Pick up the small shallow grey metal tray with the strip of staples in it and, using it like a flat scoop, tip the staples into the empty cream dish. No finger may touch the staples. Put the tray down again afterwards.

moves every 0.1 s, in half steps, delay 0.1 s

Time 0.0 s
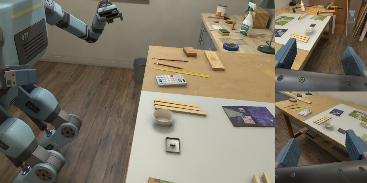C531 R430581404585512552553472420094e327652387 L471579551526512404406525478094e426638664

hold
R520506502500504504500
R552516503502510508500
R578524505504516512500
R592528505504518514500
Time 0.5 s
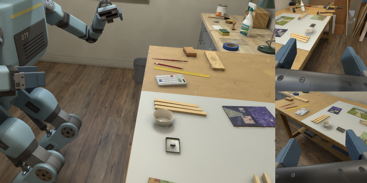C531 R438583405587515548550475417094e328649384 L471579551526512404406525478094e426638664

R598532505504520516500
R600534505504520518500
R586530505502518514500
R564522503502514510500e552480477
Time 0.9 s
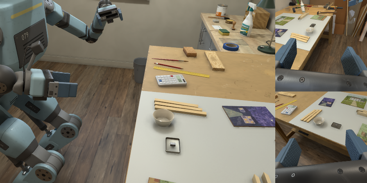C531 R459590406590525536540483410094e336637371 L471579551526512404406525478094e426638664

R550518501502512508500e578546521
R550518501502512508500e603590555
R564524503502514510500e629604582
R582530505504516514500e647594600
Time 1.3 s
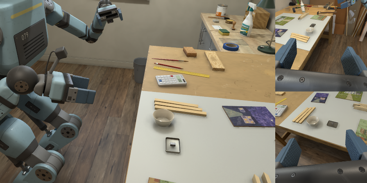C531 R472595406591531527532487406094e352644374 L471579551526512404406525478094e426638664

R592534507504518516500e645572604
R596536507504520516500e631548600
R596540505504520516500e619534600
R596542503504520518500e611524610
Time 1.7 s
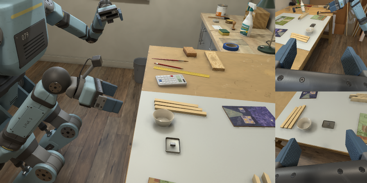C531 R492602408590541516521493402094e383660396 L472579551526512404406525478094e426638664

R594546503504522518500e604516619
R592548503502522516500e596508623
R590552501502522516500e588498623
R588554499504522516500e578486619
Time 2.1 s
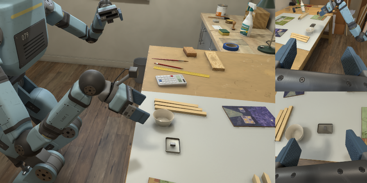C531 R513612409585552504506497400094e407663422 L471579551526512404406525478094e426638664

R578556499504520516500e567480609
R566558499502518514500e551478593
R550554497502514510500e537480577
R536548494500508506500e523486558
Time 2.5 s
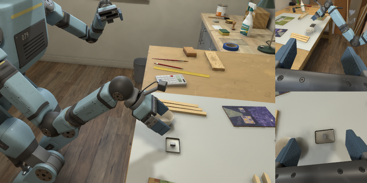C531 R530624410579561494493500400094e423659445 L472579551526512404406525478094e426638664

R522536494500504504500e512492536
R508518494e502498516
hold
hold
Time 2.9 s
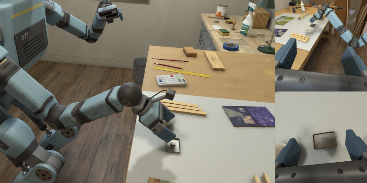C531 R534629409577563493490500400094e426656454 L472579551526512404406525478094e426638664

hold
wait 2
R500502498
hold
R500500498
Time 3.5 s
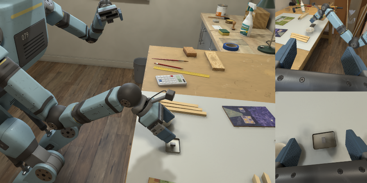C531 R534630409577563492490500400094e426657454 L471579551526512404406525478094e426638664

hold
hold
R512526498e504496526
R522550498e504496536
R520556502
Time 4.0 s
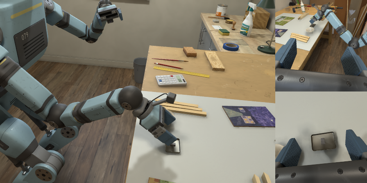C531 R536634409577563493490500400094e427656456 L471579551526512404406525478094e426638664

R510552500
R502540498
R500526500
R500514500
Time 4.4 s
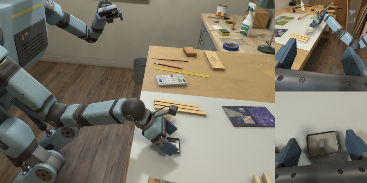C531 R538643409577563492490500400094e425657459 L471579551526512404406525478094e426638664

hold
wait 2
R500502500500500500465
hold
hold
